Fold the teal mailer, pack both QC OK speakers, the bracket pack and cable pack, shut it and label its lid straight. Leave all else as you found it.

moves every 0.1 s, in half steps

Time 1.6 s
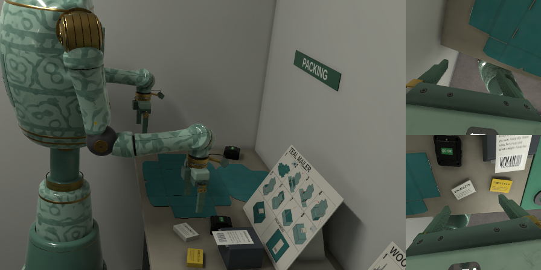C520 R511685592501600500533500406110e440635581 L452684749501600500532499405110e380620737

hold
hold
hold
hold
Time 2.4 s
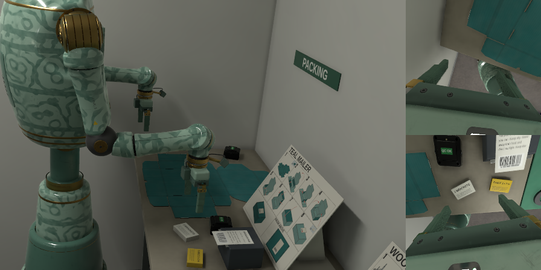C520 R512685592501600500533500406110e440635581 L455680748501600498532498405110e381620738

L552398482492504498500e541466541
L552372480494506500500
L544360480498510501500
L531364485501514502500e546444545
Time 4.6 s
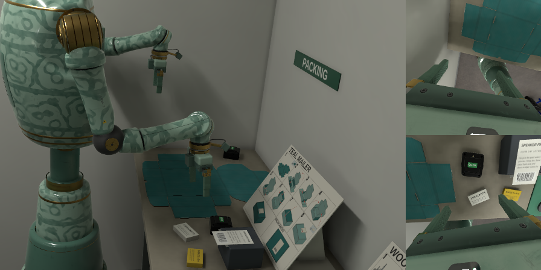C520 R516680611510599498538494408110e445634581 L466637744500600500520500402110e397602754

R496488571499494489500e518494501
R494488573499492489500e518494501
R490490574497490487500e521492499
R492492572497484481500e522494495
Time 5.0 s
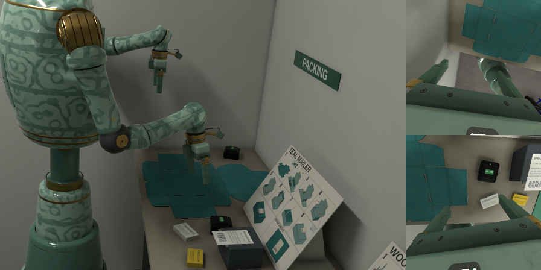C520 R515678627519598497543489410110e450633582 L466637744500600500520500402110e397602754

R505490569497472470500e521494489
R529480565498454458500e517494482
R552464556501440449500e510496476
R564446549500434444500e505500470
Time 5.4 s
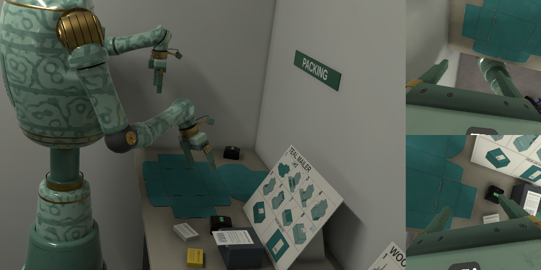C520 R520673642546588505562471427110e454631579 L466637744500600500520500402110e397602754

R562432547496434441500e502500469
R558416546495434437500e500500469
R550402546493434432500e496500466
R536392546490436425500e496500466
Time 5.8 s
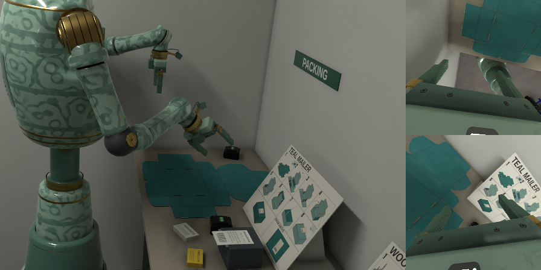C520 R532656652573561532569438463110e454631572 L466637744500600500520500402110e397602754

R519382546489438421500e494500466
R499376545488440418500e494500466
R478372544487442414500e494498466
R459372541488446410500e496496466
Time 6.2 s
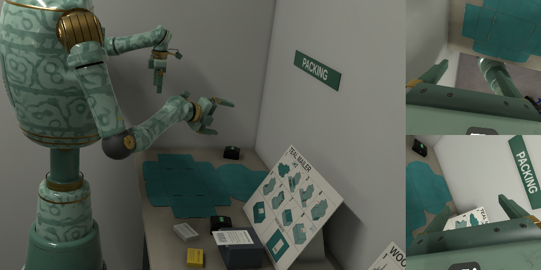C520 R532631662576519562529405494110e454631565 L466637744500600500520500402110e397602754

R438372534491450407500e496496466
R417378526493454405500e496496468
R400386518496456404500
R386396508500458403500
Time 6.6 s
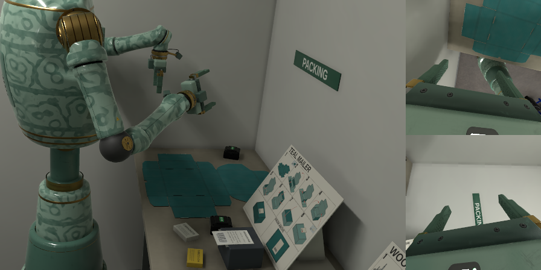C520 R515605668549479585462407499110e454629558 L466637744500600500520500402110e397602754

R376412499504460404500e503492472
R370430492505460406500e513486472
R370448483506458411500e521482474
R370474475503454416500e527480476
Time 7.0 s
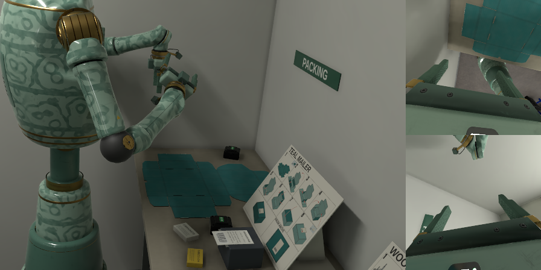C520 R487591667500459591416451478110e456627552 L466637744500600500520500402110e397602754

R376496468502452420500e532476479
R385520465499450423500e537474485
R394540461493448424500e542472490
R410558456488448427500e544470497
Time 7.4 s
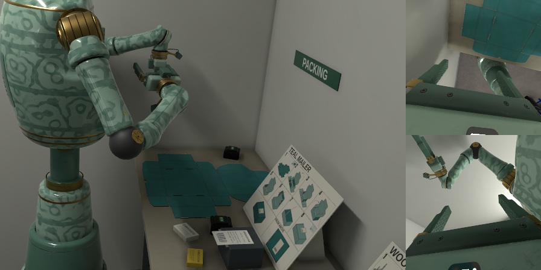C520 R462595660448476582416500446110e463621548 L466637744500600500520500402110e397602754

R427572453484448426500e547468504
R446584451479450427500e547470510
R467590450478454426500e548470514
R492592450476456426500e547470518
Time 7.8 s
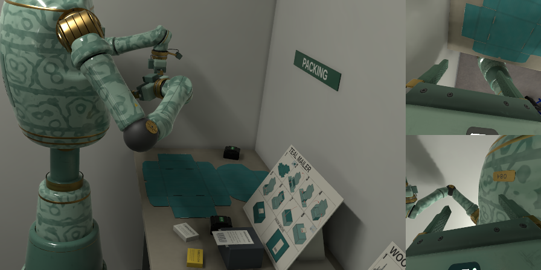C520 R450613649422523558448527419110e472615549 L466637744500600500520500402110e397602754

R516588453475460428500e544470523
R536580457475464430500e541470525
R551568461476470432500e539470524
R562556466477474434500e535470523
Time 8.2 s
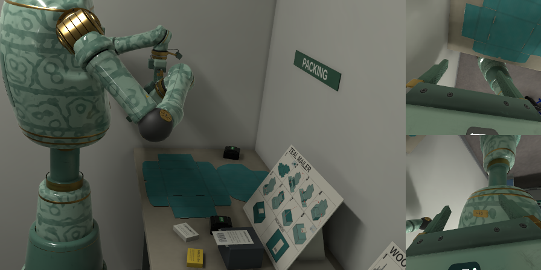C520 R457631640435570529487528405110e481609554 L466637744500600500520500402110e397602754

R569542470478478439500e531472522
R574528476481482444500e528474521
R573516479484486449500e524476519
R568508484485488453500e520476518
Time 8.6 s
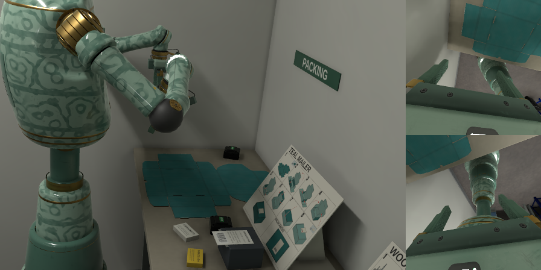C520 R473638635468594511510514402110e487604558 L466637744500600500520500402110e397602754

R561502489488490460500e516480517
R554496491490492466500e514484512
R543494492492494473500e512486509
R533494494495496480500e509490506
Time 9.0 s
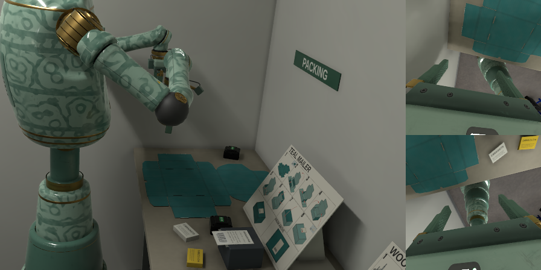C520 R485637633493600502518503402110e490600561 L466637744500600500520500402110e397602754

R521496497495498486500
R511498499498498493500
hold
hold
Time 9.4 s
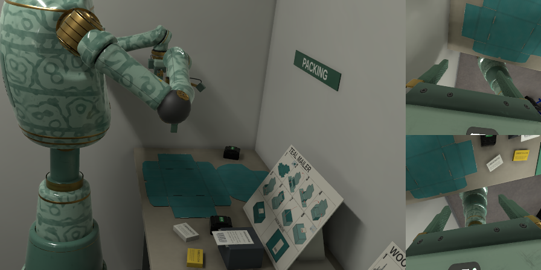C520 R488637632500600500520500402110e491599561 L466637744500600500520500402110e397602754

hold
hold
R498498500
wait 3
R498504500e505494497 L500504498e499494506
R498512500e516484494 L500512498e497486518
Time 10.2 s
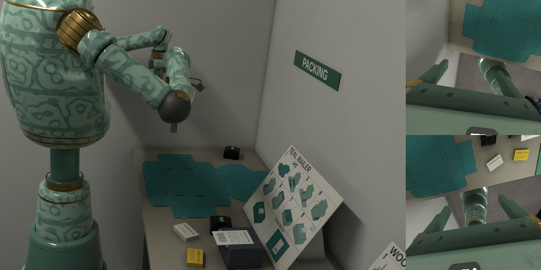C520 R488637632500600500520500402110e491598561 L466637743500600500519500402110e397601754

R500520500e520484493 L500520502e496486524
R500530500e520492495 L500530502e497496522
R500538500e517502496 L500538500e497508518
R500546500e516512496 L500546500e498518514
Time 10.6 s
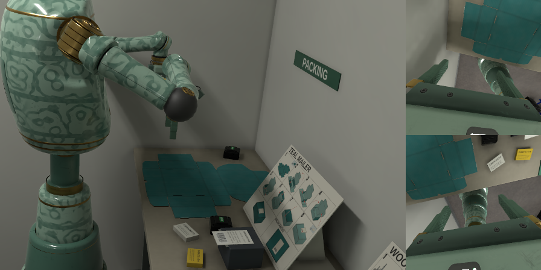C520 R488644632500600500520500402110e495597560 L466644744500600500520500402110e396601759

R500550500e513518497 L500550498e499522512
R498546500e511522499 L500546500e499524510
R498540500e511524499 L500540500e500526508
R500538500e510524501 L498538500e500528508
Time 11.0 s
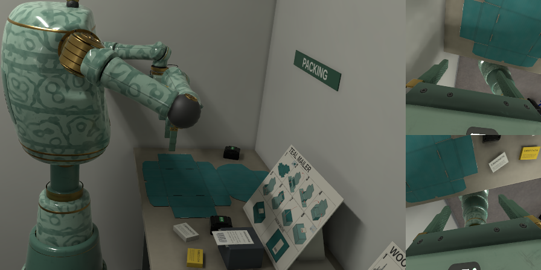C520 R488654632500600500520500402110e498601560 L466654744500600500519500402110e396606761

R500540502e510526501 L498540501e500530506
R499538504e510526501 L499540504e502530507
R499540504e510528501 L499542504e502530507
R499538506e510528501 L499542506e502532507
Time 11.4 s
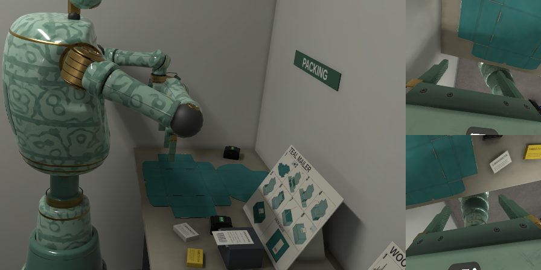C520 R488663631499600500520500402110e500607560 L466662743499600500520500402110e396612762

R500498508e500498502 L500500508
Re496514501
hold
hold
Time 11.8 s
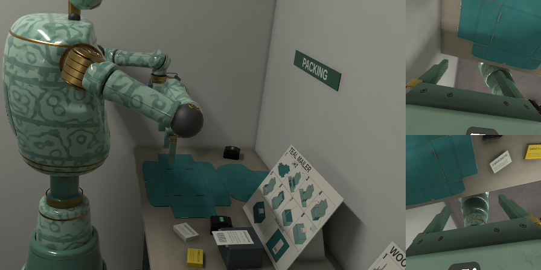C520 R488662631500600500520500402110e500607560 L466662743500600500520500402110e396612762

hold
L499502506
L500502498
L502504492
L504504491
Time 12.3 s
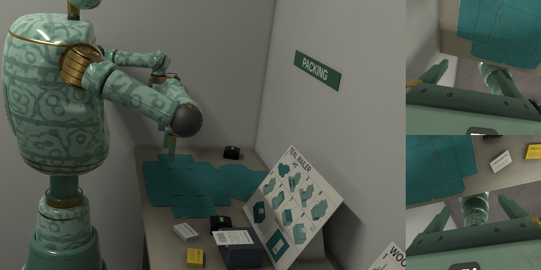C520 R487662631500600500520500402110e500607560 L466662741500600500520500402110e397612762

hold
R502498509500500500460 L503502505500500500460
R503492530500500500460 L526502496500500500460
R502484556500502500460 L560500482498500500460
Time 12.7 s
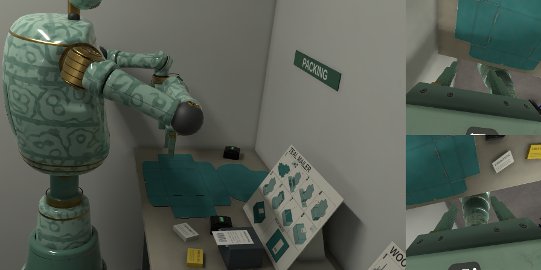C520 R488661636500600500519500402068e501606562 L470662739500600500519500402070e400613761

R502486548500502500460 L578498470498500500460
R502494517500500500460 L579494464500500500460
R499498498500500500461 L578492462502500500466
L577494464
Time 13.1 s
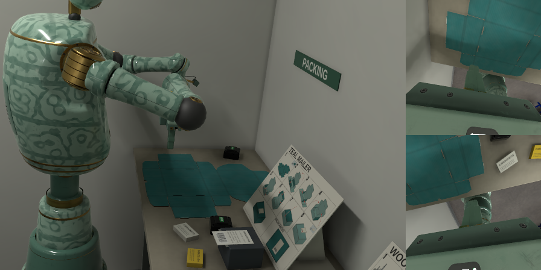C520 R488660640500600499519499402000e502605569 L488661732499600500520500402000e417616755

L579496466500502498500
R500500502 L578496468
L552498476
L519498490
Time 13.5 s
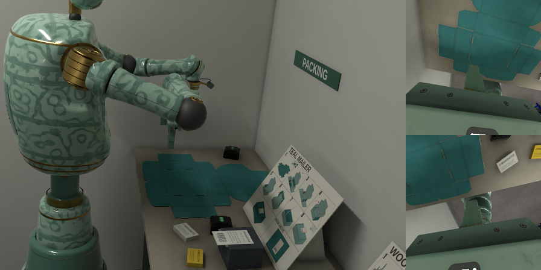C520 R488660640500600500519500402000e502605569 L501660726499600500519500402000e432616746

hold
L498500501
hold
hold
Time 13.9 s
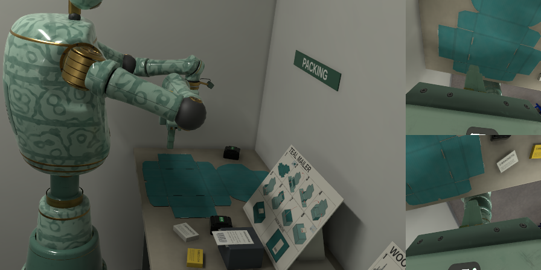C520 R488660640500600500519500402000e502605569 L501660727500600500519500402000e432616746

R500502500 L500500500
R498510500e506492501 L500510500e501504504
R498522500e514490503 L500524500e501510511
R500536500e516500504 L500536502e502518515
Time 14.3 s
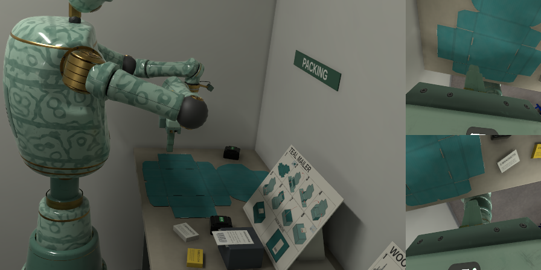C520 R488664640500600499519499402000e503604569 L501664727500600500519500402000e432617747

R502546500e513512505 L500546500e502524515
R500552500e511520505 L500552500e503528513
R498546500e511522505 L500546500e503530511
R498540501e511524505 L499540498e504532509
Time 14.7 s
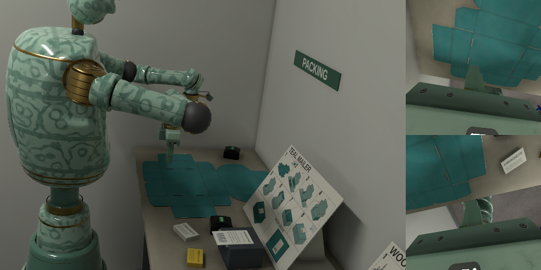C520 R488674640500600499519499402000e506608570 L501675727500600500519500402000e432623749

R500538500e511524505 L500538500e504532509
R500538500e511524505 L500540500e504532509
R500536500e511524505 L498536500e503530511
R500538500e511526505 L498538500e503532511
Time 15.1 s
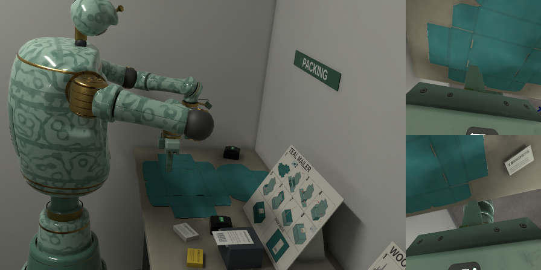C520 R488683640500600499519499402000e508613572 L501683727500600500519500402000e433630752

R498538500e511526505 L500538500e506532510
R498538500e511526505 L500538500e506532510
R498536500e511522507 L500536500e505530512
R498538500e513520507 L498538500e505530512
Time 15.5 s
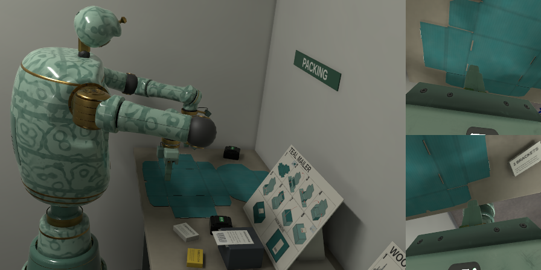C520 R488692640500600499519499402000e511619573 L502692727500600500519500402000e434637754

R500534500e513516507 L498532500e505526514
R500522500e513508507 L500522500e507520514
R498510500e508494508 Le506506510
Re503488505
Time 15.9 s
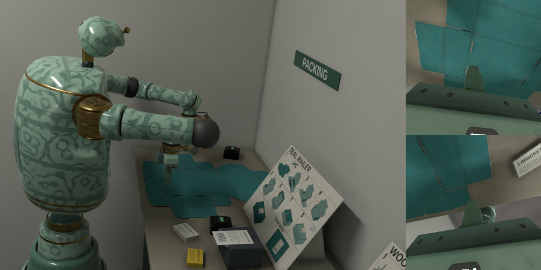C520 R488696640500600499519499402000e513620575 L502696727500600500519500402000e435641757

R498498500
hold
hold
hold
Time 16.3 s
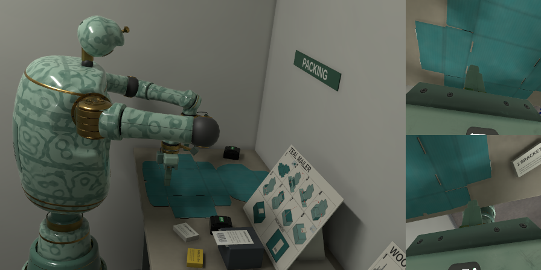C520 R488696640500600499519499402000e513619575 L501696727500600500519500402000e435640757

L499500498e497518495
Le495542488
L498500500e494554482
Le494556476
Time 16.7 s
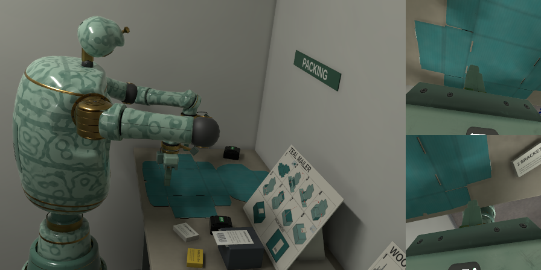C520 R488696640500600499519499402000e513620575 L501696727500600500519500402000e434648754

Le495556470
L498502500e498556467
L498502500e501552465
Le502550461
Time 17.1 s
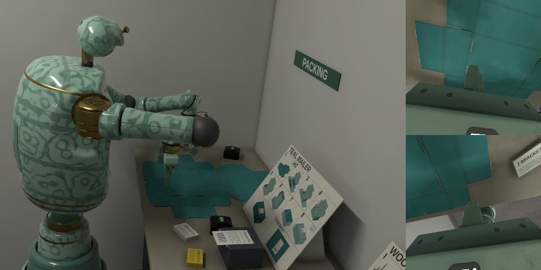C520 R488696640500600499519499402000e513619575 L501696727500600500519499402000e434659747

L498500500e503540464
Le502522478
hold
hold
hold
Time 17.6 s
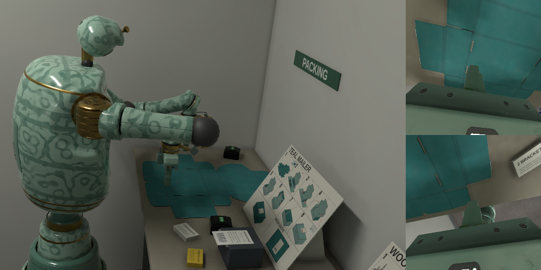C520 R488696640500600499519499402000e513619575 L501696727500600500519500402000e434665742

R516526517502500500500 L480526515e476508514
R534554536 L461554531e449522516
R542566544 L453566540e440534508
R541566541 L455564538e443536498
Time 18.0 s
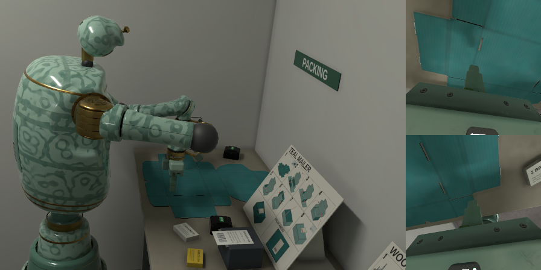C520 R494705646499600500519500402000e513627579 L495705732500600500519500402000e425669745

R533572531 L462568529e452538488
R525572523 L472570522
R514554512 L485554511500498500500
R503532503 L496530501
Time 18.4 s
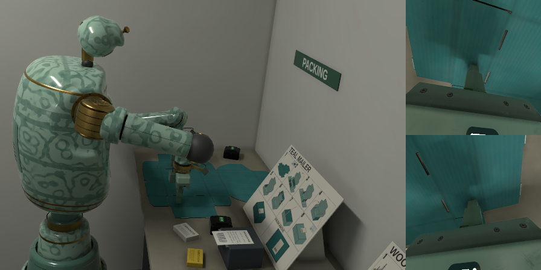C520 R499719651499600500519500402000e511637585 L489719737500600499519499402000e417676742

R503514488 L501516488
R504514476 L504516474
R507514465 L505516464
R508512461 L506514460
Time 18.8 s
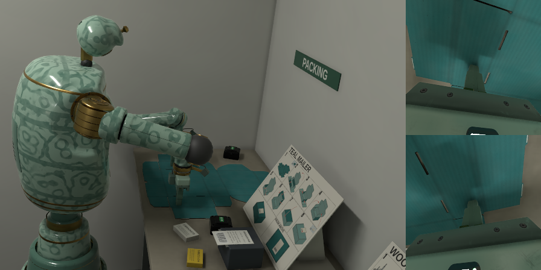C520 R500719649500600501519501402000e511637581 L489719735501600501520500402000e418676741

R506496470 L504498468
R504482484498500501500 L503484482
R501480496 L501482494
L498488500
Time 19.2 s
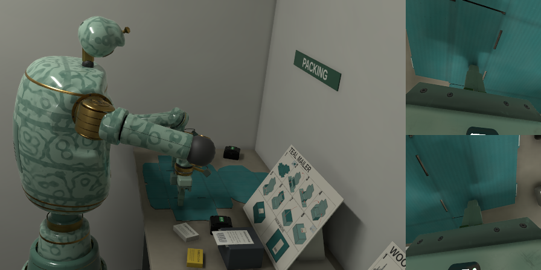C520 R501717645500600501519501402000e511635577 L491717731500600500519500402000e419676741

hold
hold
hold
hold
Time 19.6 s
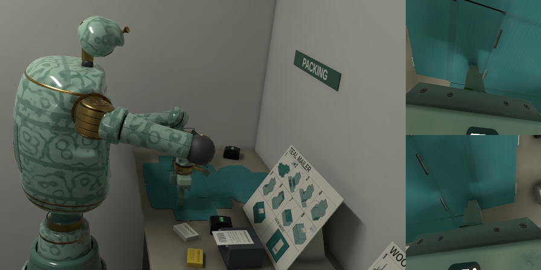C520 R501716645499600500519501402000e511635578 L490716731500600500520499402000e419675741

R500498502
L498498500
hold
hold
hold
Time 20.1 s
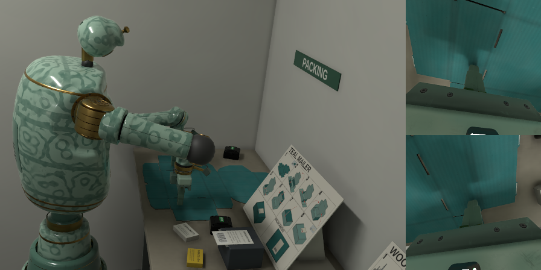C520 R501716645499600500519500402000e511635578 L490716731500600500520499402000e419675741

R468490473 L462494521e465498516
R441484448 L426486541e427492535
R441504450 L410482547
R457530464 L412488546
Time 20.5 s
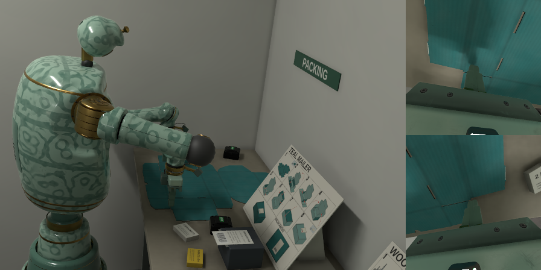C520 R492715638500600501519501402000e511634572 L477714738501600500520500402000e406674747

R478536480 L430514538
R494526492 L451536529
R499514498 L474538514e471516484
L489528503e489518485
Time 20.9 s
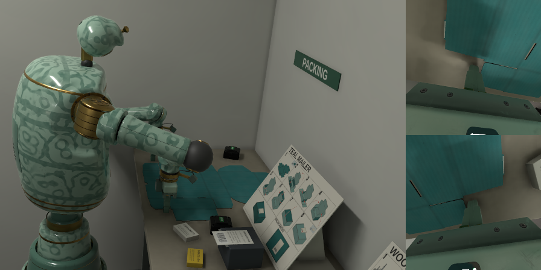C520 R489720635500600501519501402000e510637571 L466719744501600499520499402000e394673749

L498516500e498510491
L500512500
hold
hold
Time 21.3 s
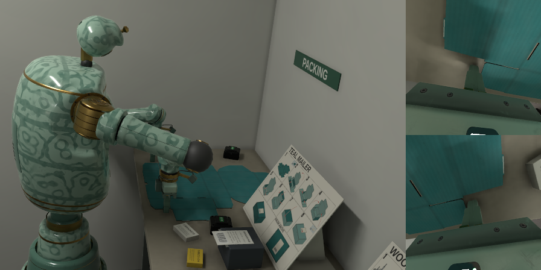C520 R489720635501600501519501402000e510637571 L466720744501600500520499402000e394674748

R499508504 L501506494
R498504510 L503502488
R496502516 L504500483
R495502519 L504500483
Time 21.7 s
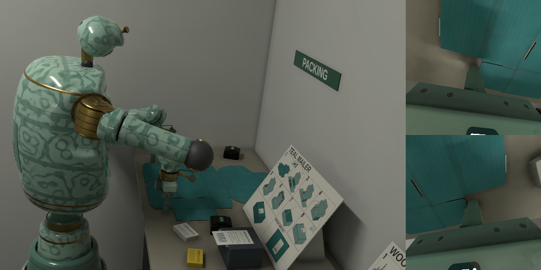C520 R489720637500600500519500402000e511637573 L467720742500600500520500402000e394674748

hold
R498502508 L501500496500500500500
hold
hold
R499502506 L501500496
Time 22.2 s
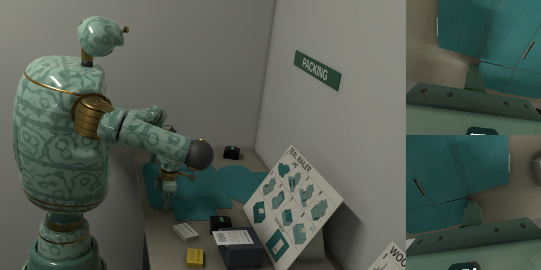C520 R489720638500600500519500402000e511637574 L467720741500600500520500402000e395674748

R498502508 L501500494
L502500492
R498502508
hold
hold
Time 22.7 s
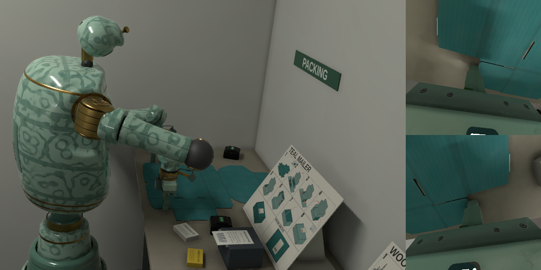C520 R489720638500600499519499402000e511637574 L467720741500600501520501402000e395674748

R498496508 L502494492
R498488510 L502486490
R498476510 L501476488
R498466514 L502468484
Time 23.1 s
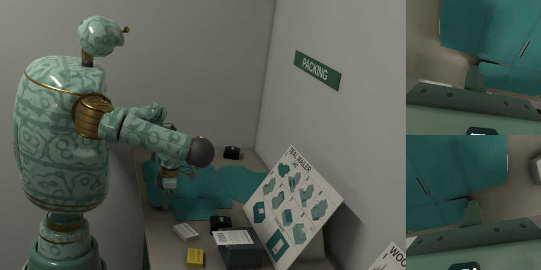C520 R489717638500600499519499402000e511636575 L467716741500600502520502402000e395673749

R497458520 L503462478
R496456526 L505458472
R494458533 L506460467e518486511
R493462537 L508464461
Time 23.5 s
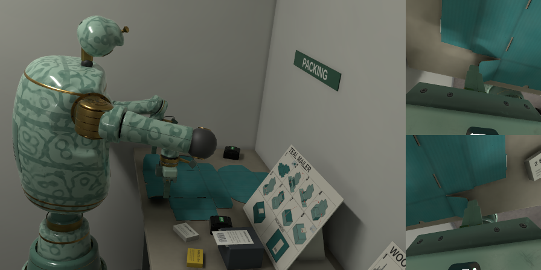C520 R488708642500600499519499402000e512629578 L467707737500600502520502402000e398668753

R492468541 L511472457
R493476535 L509478465
R502482500 L502482500
R509484457 L492484541
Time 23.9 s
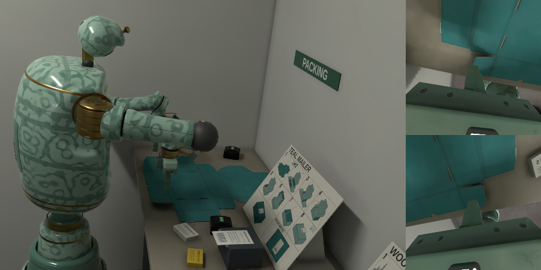C520 R488702645500600500519500402000e513626581 L468702735500600500520500402000e402665756

R511518433 L484516562e464510495
R510556435 L486556564
R505580466 L491582535
R500582500 L498584501
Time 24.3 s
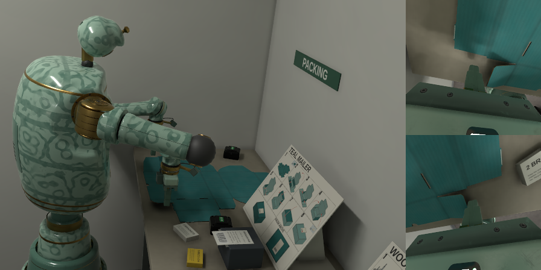C520 R489715635499600500519501402000e511632570 L466715744500600499520499402000e395670752

R495548519 L501550480e499536465
R493506527 L505506472
R495470530 L505472470
R495450530 L505454470498500500500
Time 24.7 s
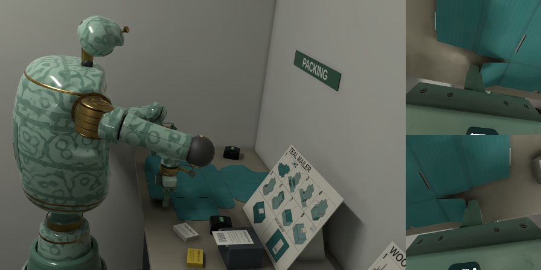C520 R488715641500600500519500402000e511635575 L467714738500600500520500402000e396674748

R493446537508498500500 L507446465492500498500
R490452547516500502500 L509450455486500497500
R490460555517500504500 L512462443482500497500e519494505
R489470561517500504500 L514472436480500497500e522504495
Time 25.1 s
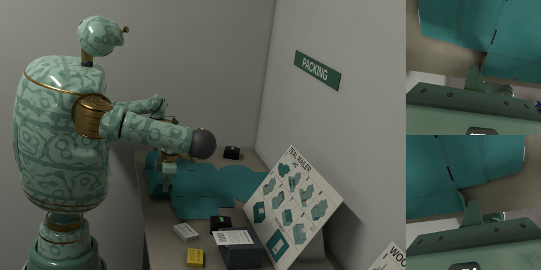C520 R486705651498599511520511403000e512631579 L469705728502599490520489403000e400669752

R488486565 L512486435e525510490
R489498561 L511498439e528512487
R488512557 L511512441e526518478
R489522553 L512520445e522524471
